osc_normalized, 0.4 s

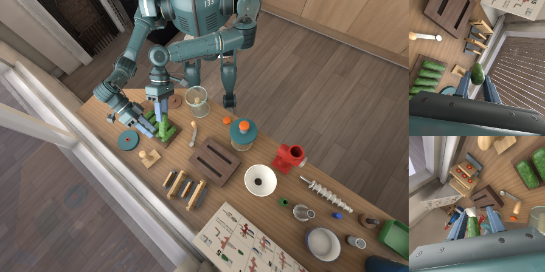R 656 -150 236, 42 56 -71, -75 -22 -63, 44. L 618 -90 290, 68 -11 -73, 70 -20 68, 29. Base. Camera 905 170 885, -33 -15 -93, -7 99 -14

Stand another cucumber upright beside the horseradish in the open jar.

[-0.243, -0.192, -0.226, -0.432, -0.046, 0.069, 0.21, -0.371, 0.215, -0.079, 0.068, 0.362, 0.089, 0.54, 0.000, 0.000, 0.000]
